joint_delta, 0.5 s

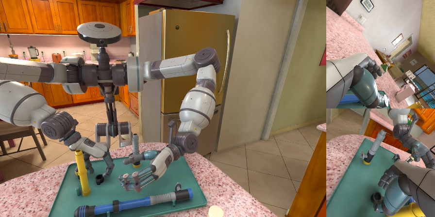R joints 123 37 -125 114 104 -27 -11, 582 8 57, 1 0 -100, 23 97 0, 44, tips 21 26 153, 29 91 154, 6 91 155. L joints -52 133 31 100 69 35 109, 723 133 167, -10 -97 -20, -99 10 1, 63, tips 22 -16 153, 30 -99 154, 6 -100 154. Torso joints 543. Camera 1204 165 585, -91 17 -38, 17 98 2

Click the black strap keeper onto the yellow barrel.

R470497504485500508477501t500500500i500501501 L500500500500500500500501t500501500i500500500m500500500
